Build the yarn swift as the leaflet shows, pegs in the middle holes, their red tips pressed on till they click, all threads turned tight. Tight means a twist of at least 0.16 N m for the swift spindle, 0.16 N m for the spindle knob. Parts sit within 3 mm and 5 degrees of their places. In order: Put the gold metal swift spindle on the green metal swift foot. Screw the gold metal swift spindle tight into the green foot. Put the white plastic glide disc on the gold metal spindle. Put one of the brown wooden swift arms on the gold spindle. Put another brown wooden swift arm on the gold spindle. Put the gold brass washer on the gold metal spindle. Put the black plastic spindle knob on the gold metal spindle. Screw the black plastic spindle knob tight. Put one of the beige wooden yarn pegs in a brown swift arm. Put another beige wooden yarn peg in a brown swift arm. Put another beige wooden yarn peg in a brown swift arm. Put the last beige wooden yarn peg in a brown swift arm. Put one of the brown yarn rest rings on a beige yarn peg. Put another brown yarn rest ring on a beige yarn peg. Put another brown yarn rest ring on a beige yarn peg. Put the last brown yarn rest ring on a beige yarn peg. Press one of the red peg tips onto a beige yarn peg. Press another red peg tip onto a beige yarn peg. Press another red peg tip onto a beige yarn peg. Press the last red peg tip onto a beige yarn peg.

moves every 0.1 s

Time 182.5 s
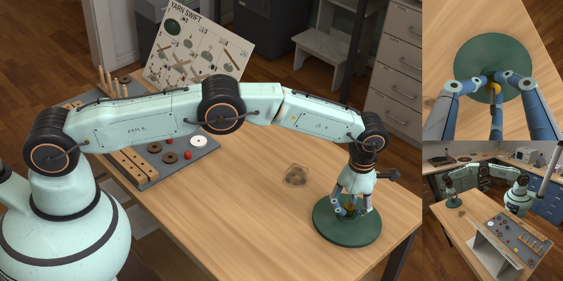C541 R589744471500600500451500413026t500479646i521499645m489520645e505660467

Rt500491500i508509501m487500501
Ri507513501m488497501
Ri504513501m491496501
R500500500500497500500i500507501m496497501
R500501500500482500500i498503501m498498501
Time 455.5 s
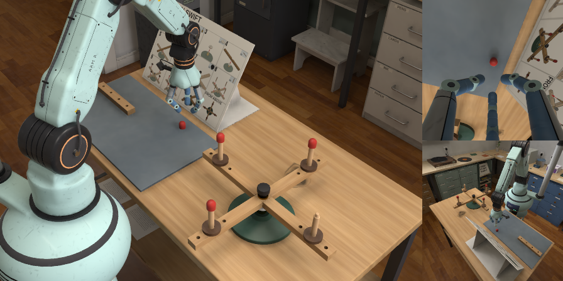C541 R480731563500600499589500545034t500475646i522513647m478512647e446609512

R489519507
R497512502
R499506501
R500503500
hold
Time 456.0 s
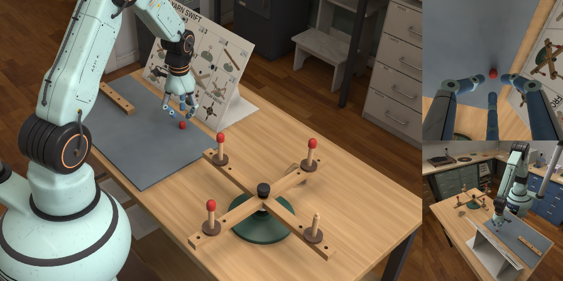C541 R476739566500600500589500545034t500475646i522513647m478512647e447612516

R500501500
hold
R500500500
hold
hold
R500506500
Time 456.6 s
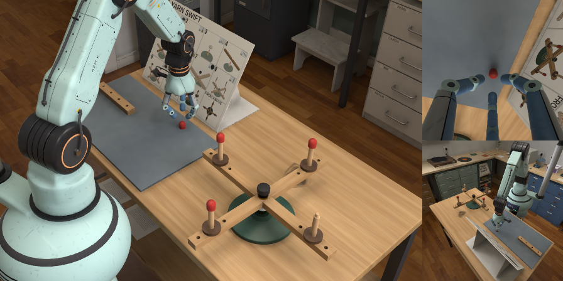C541 R476739566500600500589500545034t500475646i522513647m478512647e447612516

R501513500
R501520501
R501524501
R500519500
R500512499
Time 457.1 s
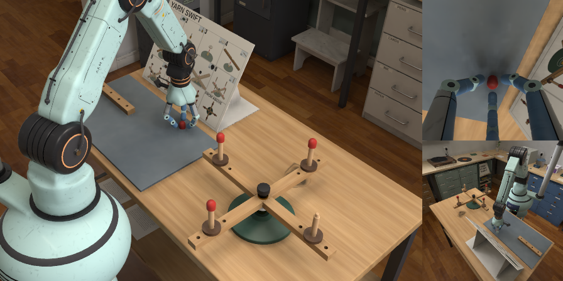C541 R476749566500600499589501545034t500475646i522513647m478512647e450617521

hold
R500502500
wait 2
Rt500506500i494496500m505497500
Rt500512500i490494500m510494500
Rt500504500i497498499m504498500
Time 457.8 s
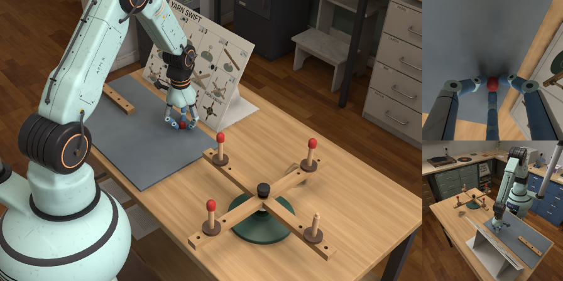C541 R476751566500600500589500545023t500481647i517510647m482510647e451618522

Rt500505498i492495496m508496497
Rt500510495i485491492m514492492
Rt500516492i479488488m520488488
hold
R500501500m519490489
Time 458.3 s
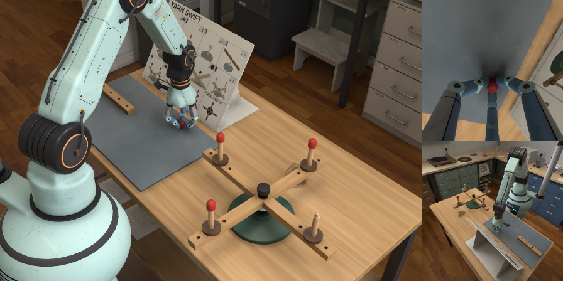C541 R476751566500600500589500545016t500484646i514508646m485507646e451618522

R500502500
hold
hold
R500493500
R500484500
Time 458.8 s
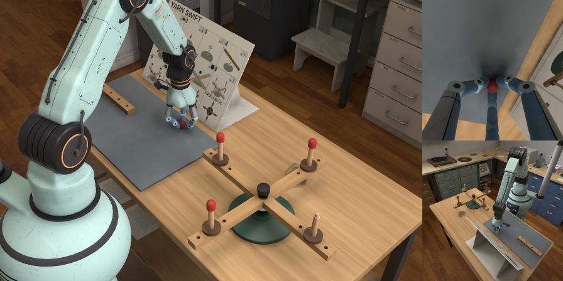C541 R476750566500600500589500545016t500484646i514508646m485508646e450618521

R502470497500499500500
R505457492500498500500
R511449483500496500500
R517448474500494500500
R523453466499493500500
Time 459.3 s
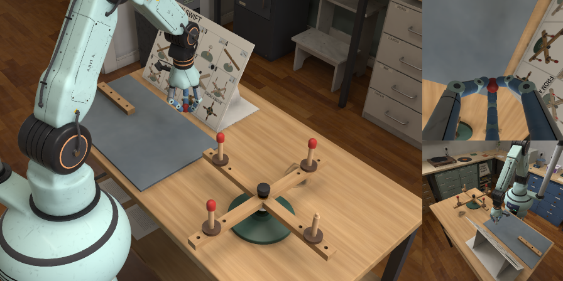C541 R481727559500600500586500550016t500484646i514508646m485508646e445605507

R527459459499491500500
R530466455499489500500
R532471452499488500500
R533476450499488500500
R535479448499487500500
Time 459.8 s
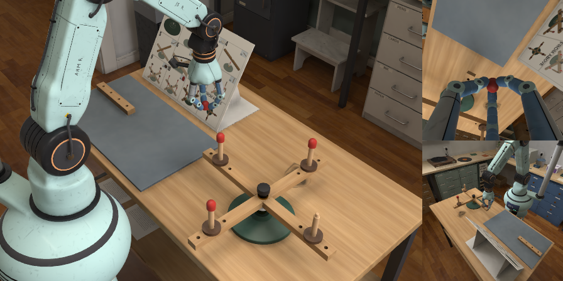C541 R497708534500600500575499567016t500484646i514508646m485508646e443596489

R535483447499487500500
R535486447499487500500
R536488447499487500500
R536490446499487500500
R536491445499487499500
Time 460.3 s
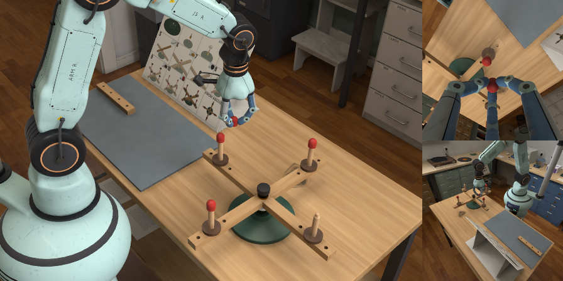C541 R516701505500600501556500583016t500484646i514508646m485508646e446595479

R537492445499487499500
R536492446499487500500
R536492445499487500500
R536493445499487499500
R537493445499487499500
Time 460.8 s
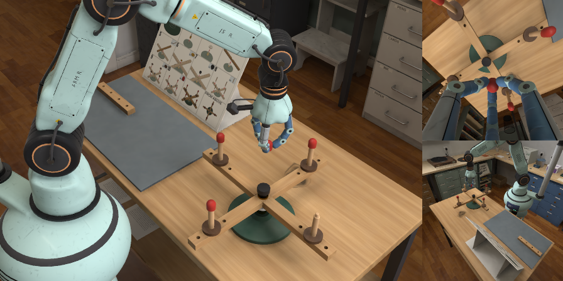C541 R536696476500600500534500594016t500484646i514508646m485508646e457598471

R537495445499487500500
R536498445499487500500m519491489
R535504447499489499500
R533511451499491499500
R525519463499492499500
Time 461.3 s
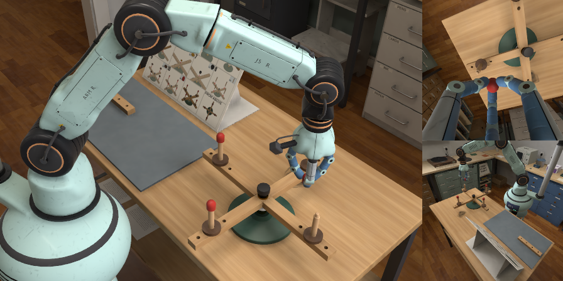C541 R555696447500600500513500599016t500484646i514508646m485508646e473609459

R516524475500494499500
R508520487500496499500
R503514496
R501507500499499500500
R500503500
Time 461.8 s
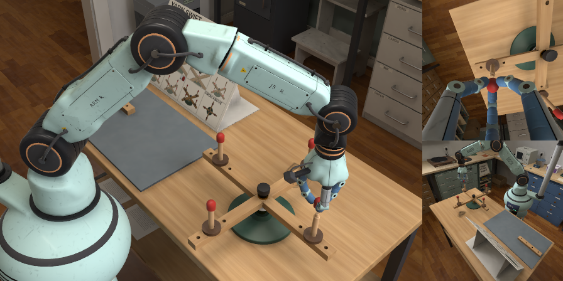C541 R560705440500600500506500600016t500484646i514508646m485508646e479614456

hold
R500501500500500499500
hold
hold
hold
